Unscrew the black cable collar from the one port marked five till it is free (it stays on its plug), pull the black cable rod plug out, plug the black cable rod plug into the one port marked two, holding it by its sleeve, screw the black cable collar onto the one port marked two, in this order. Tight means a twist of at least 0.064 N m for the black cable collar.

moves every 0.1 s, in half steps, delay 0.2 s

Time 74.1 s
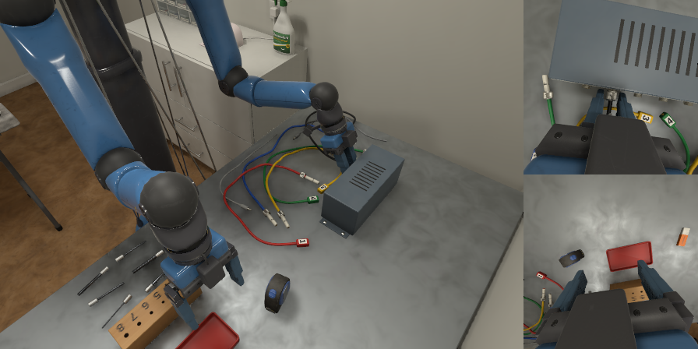C545 R476643316514598483432498427094e422623379 L557677428532589467434496425026e473638491

L493496496429502563500
L497494497434500559500
L497494497439500554500
L499492498453500543500
L498494499467500528488
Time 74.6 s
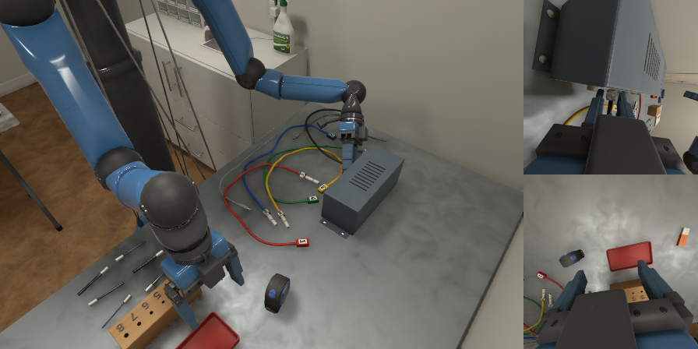C545 R476643316514598483432498427094e422623380 L556676426486553416460420456026e487634496

L498496499484500514500
hold
hold
L500500500
hold
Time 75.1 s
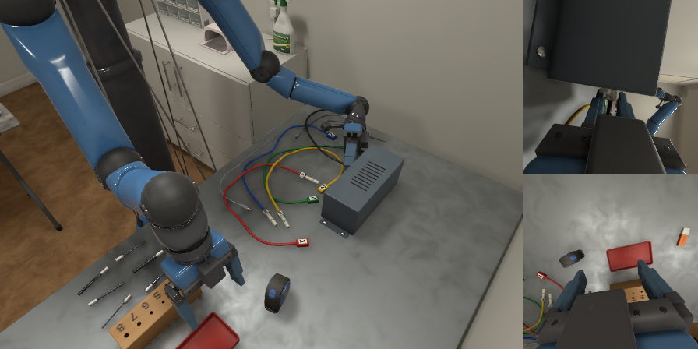C545 R476643316514598483432498427094e422623380 L556675426477524406481404480026e497630496

hold
L500500500508498494496
L500502500517500484500
L500504500533500472500
L500506500546500461500
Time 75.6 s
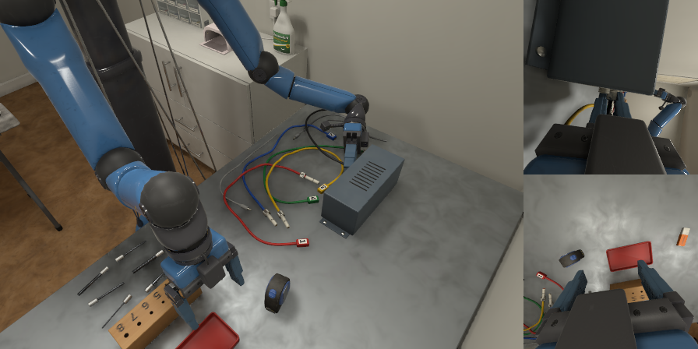C545 R476643316514598483432498427094e422623380 L556675426478530407478406475017e496631496

L501508502553500452500
L501506502556502449500
L503506503558502449500
L503506503558502449500
L503506505558502449500
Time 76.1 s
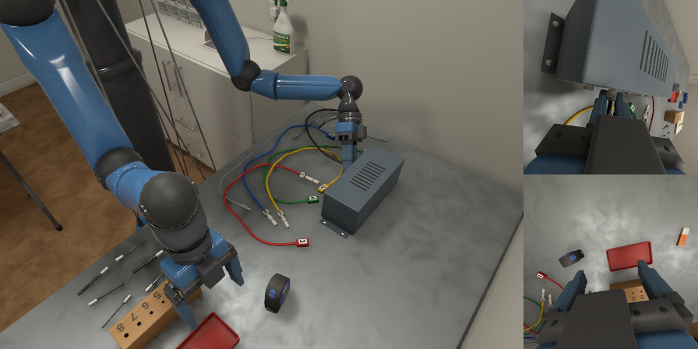C545 R476643316514598483432498427094e422623380 L556677427501574433445445437017e482636495

L505504505558502449500
L505504505558502449500
L505502505558502449500
L505502505558502449500
L505500505559502450500
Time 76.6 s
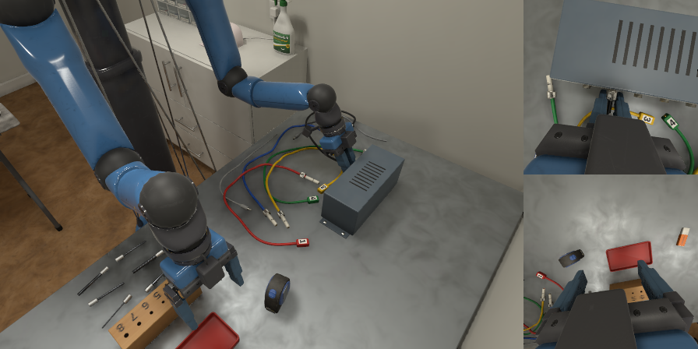C545 R476643316514598483432498427094e422623380 L558677428544588481435517426017e472638490

L505500505559502450500
L505498505559502452500
L505498505556500453500
L505496505553500457500
L503496503542502468500
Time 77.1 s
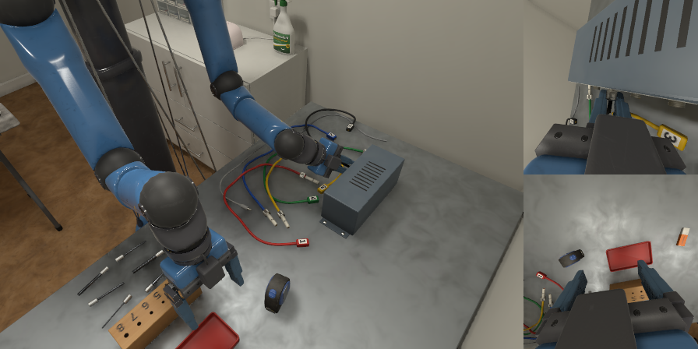C545 R476643316514598483432498427094e422623380 L559676429582553523461580455017e468638484

L501498502526500480510
L501500502513500491509
L501500502
L501500502500500500500
hold
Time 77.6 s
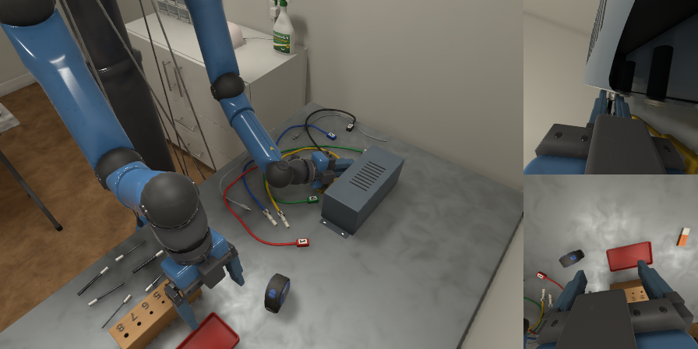C545 R476643316514598483432498427094e422623380 L559675430591524534482596480020e469635477

hold
hold
L500502500489500511500
L500504500475500524500
L498506501456500540500
L496508499438500553500
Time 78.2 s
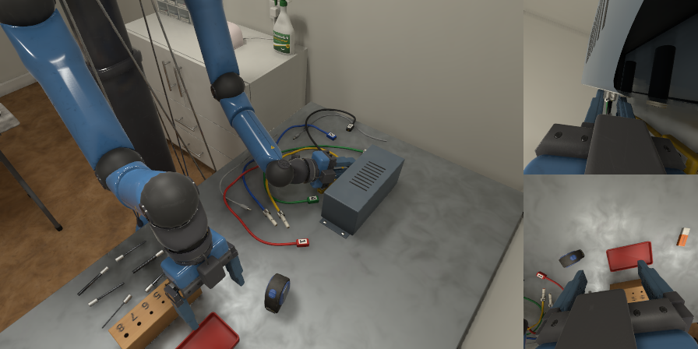C545 R476643316514598483432498427094e422623380 L559675430590528533479595476026e469636478

L495506495431500562500
L494504492431500564500
L494504492429500561500
L494504492429500561500
L494502492429500563500
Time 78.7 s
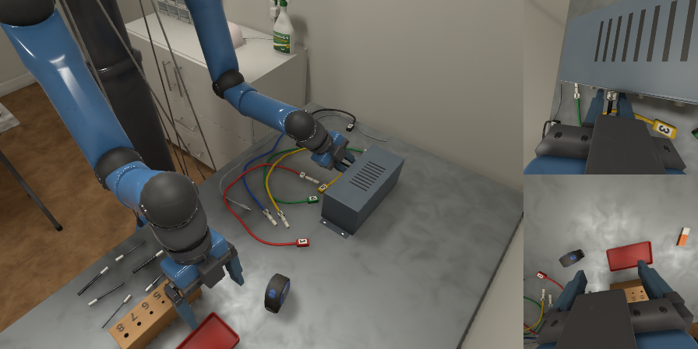C545 R476643316514598483432498427094e422623379 L558677429562579502441547434026e469638487

L493500494429500563500
L493498494429502563500
L493496494428502565500
L493496494428500565500
L495494496434500560500
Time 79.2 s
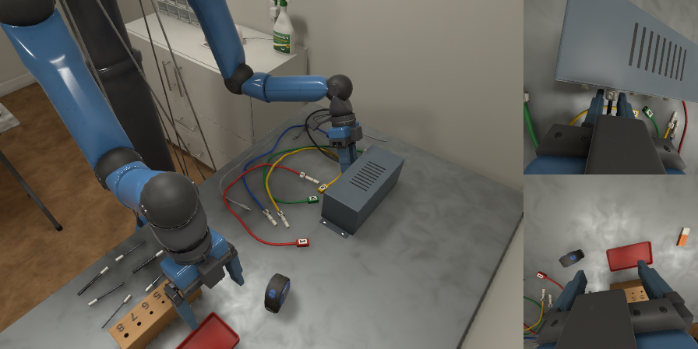C545 R476643316514598483432498427094e422623379 L557677427511582443438461432026e478637493

L497492497439500554500
L499492498453498541500
L500494500467500528488
L499498502484500514500
hold
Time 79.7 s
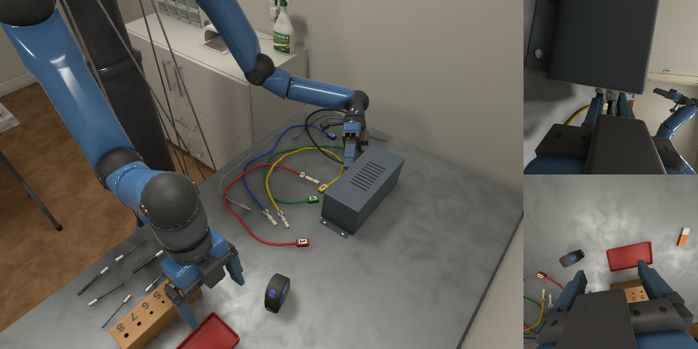C545 R476643316514598483432498427094e422623380 L556675426479533408475407473026e494632496

L498500499500500500500
hold
hold
hold
L500500500508500494496
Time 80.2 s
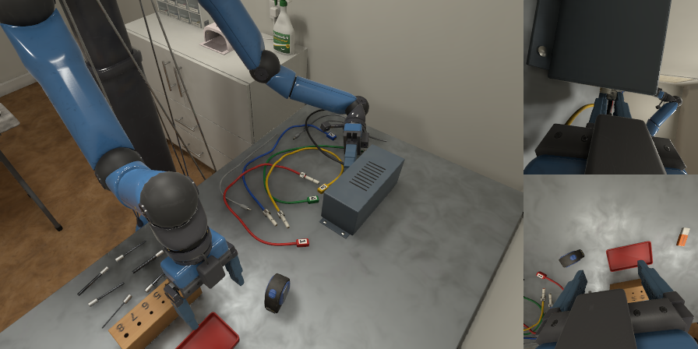C545 R476643316514598483432498427094e422623380 L556675426477524406481404480017e497630496

L500502500516500486500
L500504500533500472500
L500506500547500459500
L500508500555500453500
L502508501558502449500
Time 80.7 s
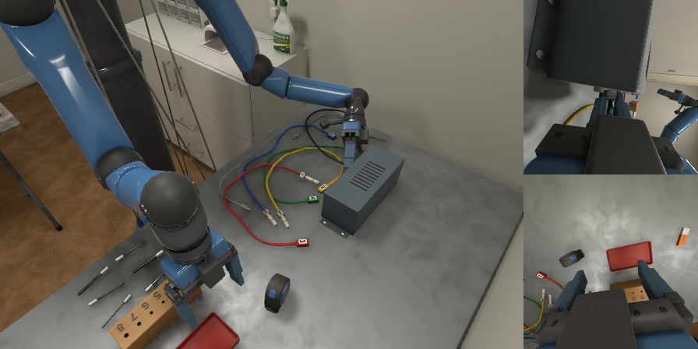C545 R476643316514598483432498427094e422623380 L556676426483546413466414462017e491633496

L501508502558502449500
L503506503558502449500
L503506503558502449500
L503506503558502449500
L505504505558504449500
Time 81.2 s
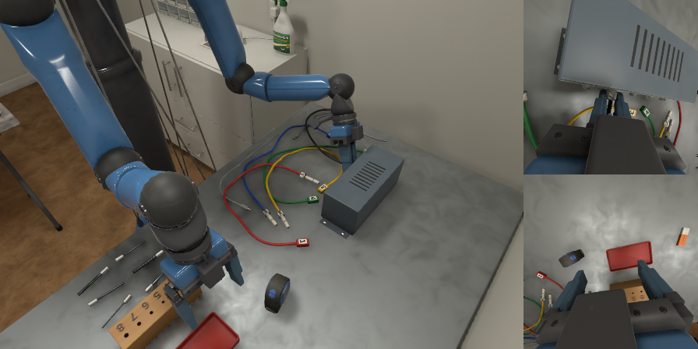C545 R476643316514598483432498427094e422623380 L557677427517586451437472428017e478637493

L505504505558504449500
L505502505559502450500
L505502505559502450500
L505500505559502452500
L505500505559500452500
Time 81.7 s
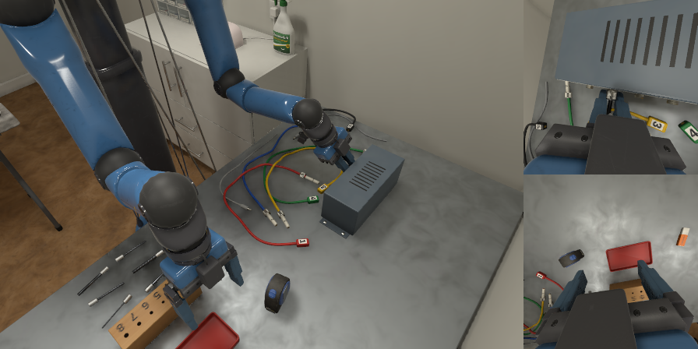C545 R476643316514598483432498427094e422623379 L558676429561579501441546433017e470638488

L505498505556500453500
L505498505553502457500
L503498503543502466500
L502498501527500478510
L502500501513500491509
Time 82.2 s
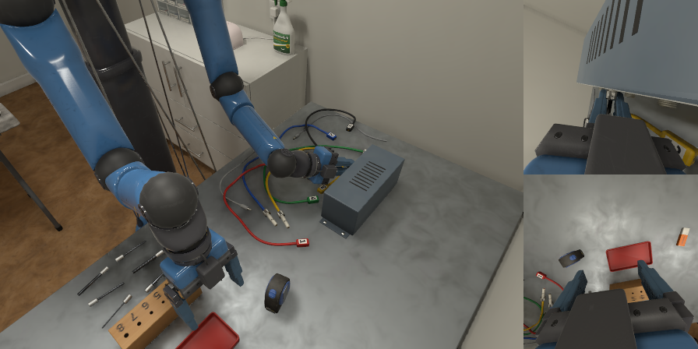C545 R476643316514598483432498427094e422623380 L559675429589534531475592471017e468637480

hold
hold
hold
hold
hold
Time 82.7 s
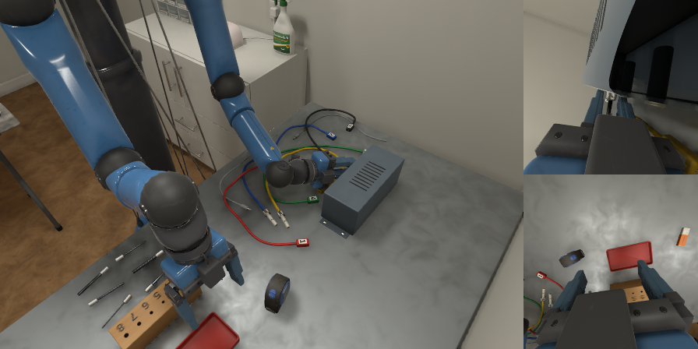C545 R476643316514598483432498427094e422623380 L559675430591525534482596479026e469635476

hold
L499502502489500509500
L499504502475500522500
L498506501456498540500
L496506499437498555500
L497506497429500561500
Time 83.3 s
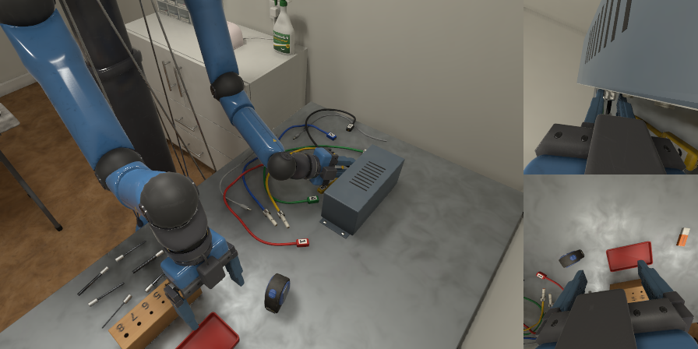C545 R476643316514598483432498427094e422623380 L559676430587540530470589467026e469636479

L495506495429502561500
L494504492429502561500
L492502492431500562500
L492500492431500564500
L494500492429500563500
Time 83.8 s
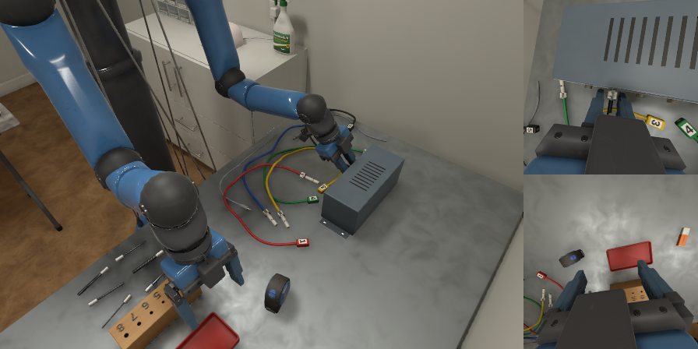C545 R476643316514598483432498427094e422623379 L558677429547587485435522427026e470638489

L493500494428500565500
L493496494426500567500
L493494494426500565500
L495494496432500560500
L496494499439500554500
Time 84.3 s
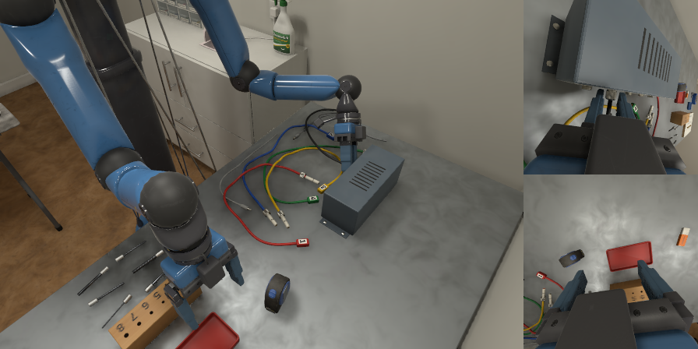C545 R476643316514598483432498427094e422623380 L556676426496568427449436443026e481636494

L500494500456500540500
L500494500470500527488
L498496499484500514500
hold
hold
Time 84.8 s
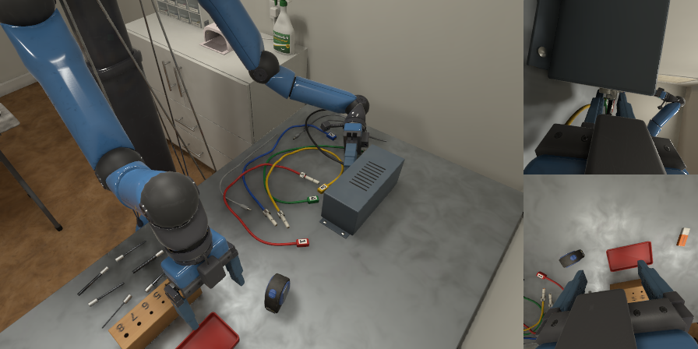C545 R476643316514598483432498427094e422623380 L556675426477525406481404479026e496630496

hold
hold
L500500500502500499500
L500500500508500492496
L500502500519500484500
L500504500533500470500
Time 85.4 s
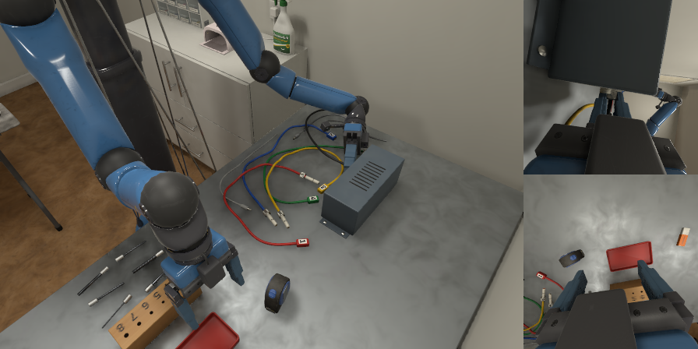C545 R476643316514598483432498427094e422623380 L556675426477525406481404479017e497630496

L500506500547500457500
L500508500555500453500
L501508502557502451500
L501508502558502449500
L503506503558502449500
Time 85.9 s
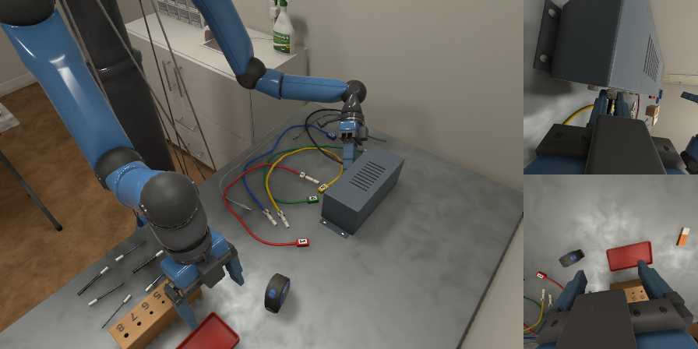C545 R476643316514598483432498427094e422623380 L556676427492562422454428447017e485635495

L503506503558502449500
L505506505558502449500
L505504505558502449500
L505504505558502449500
L505502505559502450500
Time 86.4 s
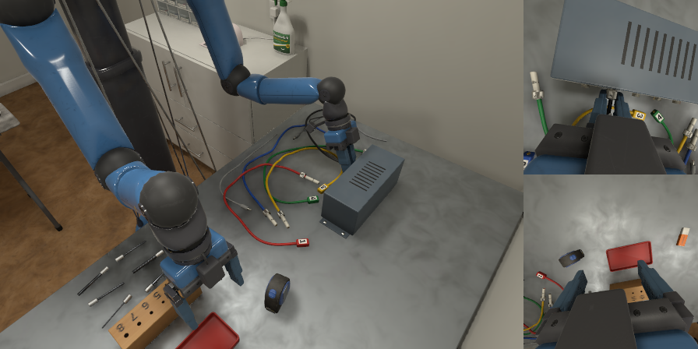C545 R476643316514598483432498427094e422623380 L557677428532589467434496425017e474638491

L505502505559502452500
L505500505559502452500
L505500505559502452500
L505498505556502453500
L505498505553500457500
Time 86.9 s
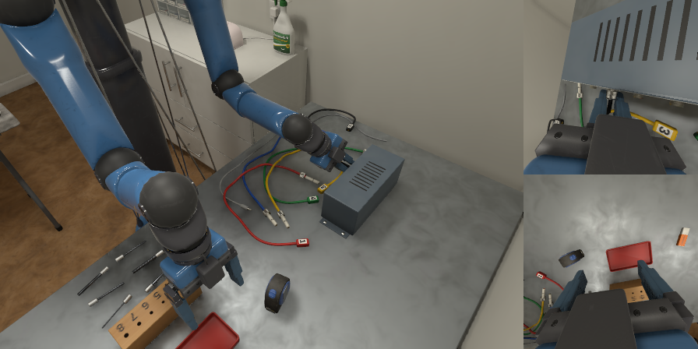C545 R476643316514598483432498427094e422623380 L558676429573567514451566443017e468638485

L503498503540500467500
L501498502524500482510
L501500502512500493509
hold
hold
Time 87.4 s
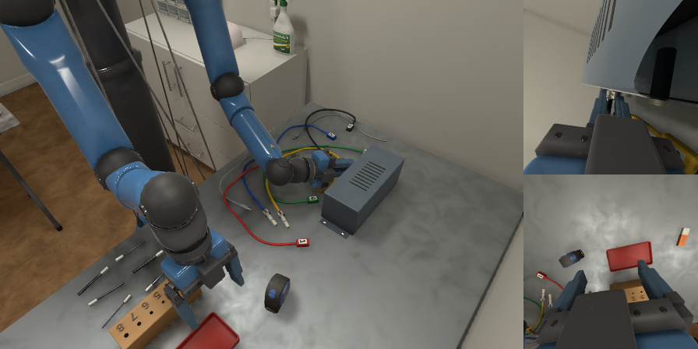C545 R476643316514598483432498427094e422623380 L559675430591526533481596477017e469636477

L500500500
L500500500500500500500
hold
hold
hold
hold
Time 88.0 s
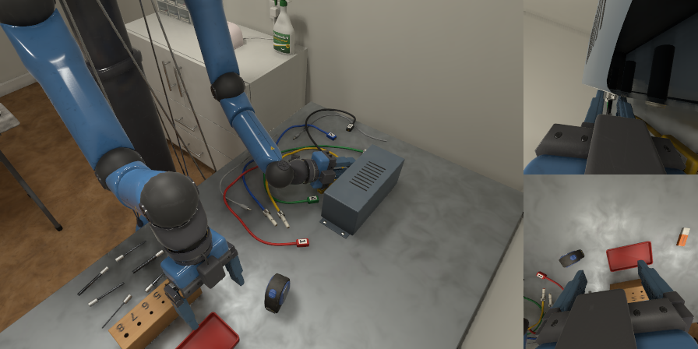C545 R476643316514598483432498427094e422623380 L559675430591525534482596480026e469635476

hold
L500502500489500509500
L500504500475500522500
L498506501456500540500
L496506499437500555500
L497506497429500561500
L495506495429500561500
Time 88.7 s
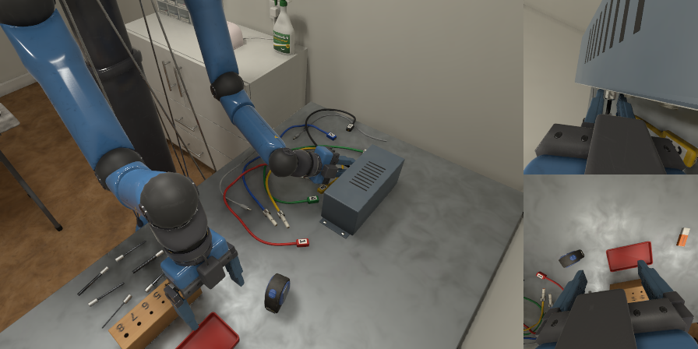C545 R476643316514598483432498427094e422623379 L559676430584546527466586462026e468637481

L494504492429500561500
L492502492429500563500
L492500492429500563500
L494500492431500562500
L494500492429500563500
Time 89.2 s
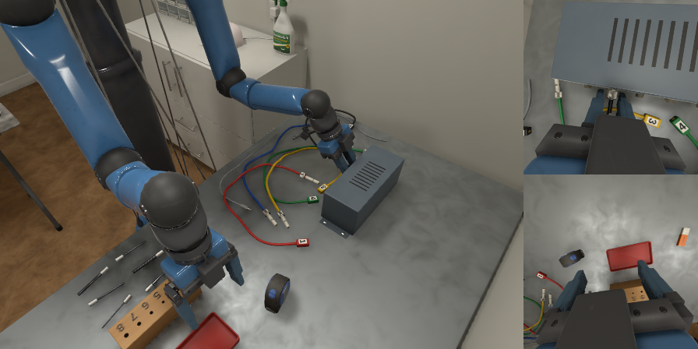C545 R476643316514598483432498427094e422623380 L558677428542588479434513426026e472638490

L493496494426500565500
L495494495429502563500
L495494496434502559500
L497494497439500554500
L499494498453498543500
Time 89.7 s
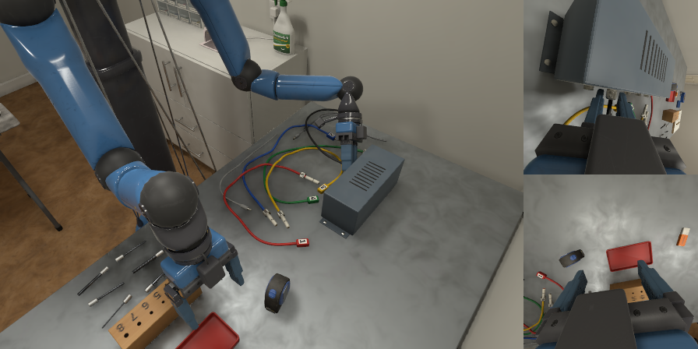C545 R476643316514598483432498427094e422623379 L556676426492564423452430447026e484635495

L498494499469500529488
L498496501484500514500
hold
hold
hold
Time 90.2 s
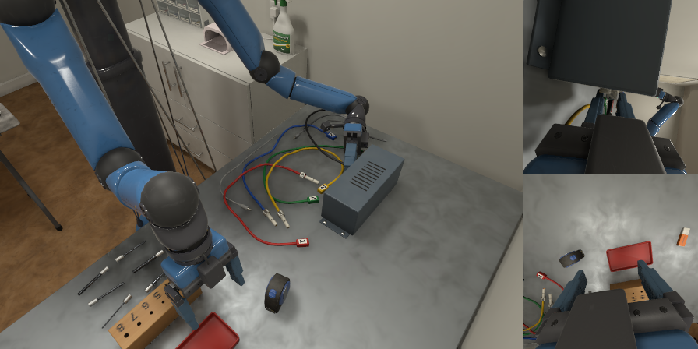C545 R476643316514598483432498427094e422623380 L556675426477525406482404479026e497630496

hold
hold
L500500500508500494496
L500502500517500484500
L500504500533500472500
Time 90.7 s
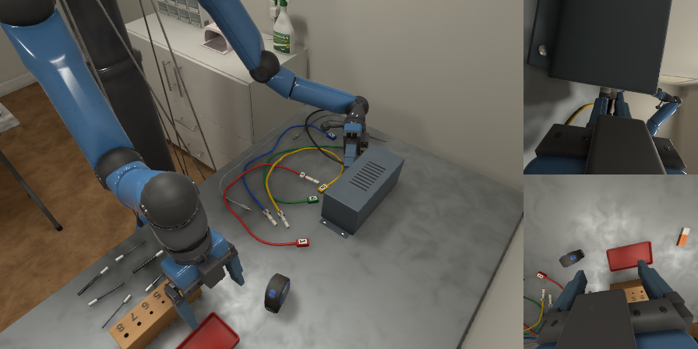C545 R476643316514598483432498427094e422623380 L556675426477525406481404479017e497630496

L500506500547500459500
L502508501553502452500
L502508501555502451500
L503508503558500449500
L503506503558502448500
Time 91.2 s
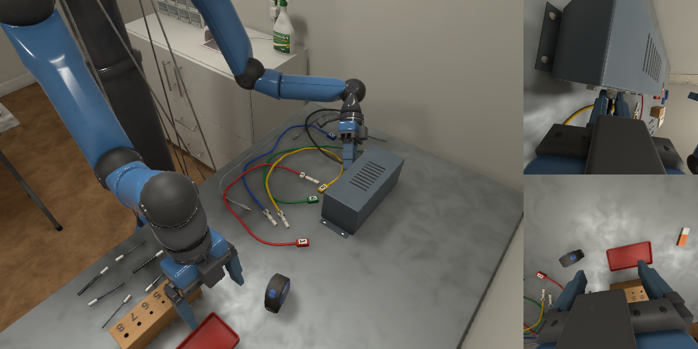C545 R476643316514598483432498427094e422623380 L556676427494566425451432445017e485635495

L503506503558502449500
L505506504558502449500
L505504505558502449500
L505504505559502450500
L505502505559502450500
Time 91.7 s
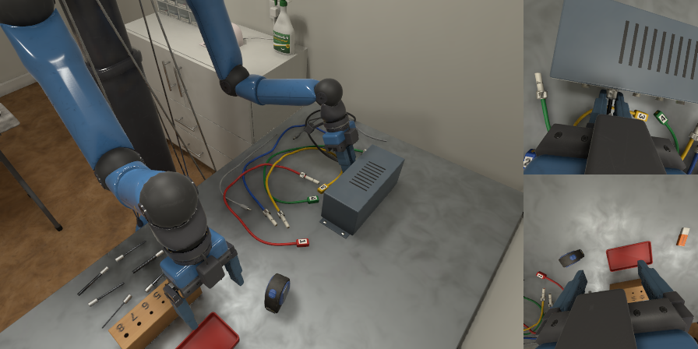C545 R476643316514598483432498427094e422623380 L557677428535589471434502425017e474638491

L505502505559502452500
L507500506559502452500
L507500506559502452500
L505498505557500451500
L505498504554500455500
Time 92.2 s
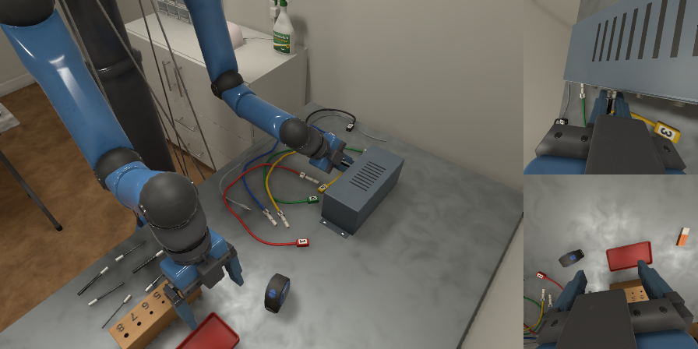C545 R476643316514598483432498427094e422623380 L558676429576563517453570446017e468638486

L503498503540502467500
L504498501526502480510
L502500501513500491509
L502500501
hold
